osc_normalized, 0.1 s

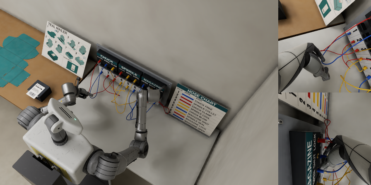R 739 -119 203, 59 69 -42, -8 -46 -88, 0, tips 18 39 122, 19 61 123, 7 49 68, -11 47 60. L 516 218 131, 47 -70 -54, -19 -68 71, 12, tips 16 -31 122, 18 -71 124, 7 -47 80, -11 -43 72. Base. Camera -201 -482 1715, 49 23 -84, 53 -84 8

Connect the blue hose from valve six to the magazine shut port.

[0.016, -0.005, -0.003, 0.000, 0.000, 0.000, 0.99, 0.000, 0.000, 0.000, 0.000, 0.000, 0.000, 0.000, 0.000, 0.000, 0.000, 0.000, 0.000, 0.000, 0.000, 0.000, 0.000, 0.000, 0.000, 0.77, 0.000, 0.000, 0.000, 0.000, 0.000, 0.000, 0.000, 0.000, 0.000, 0.000, 0.000, 0.000, 0.000, 0.000, 0.000]
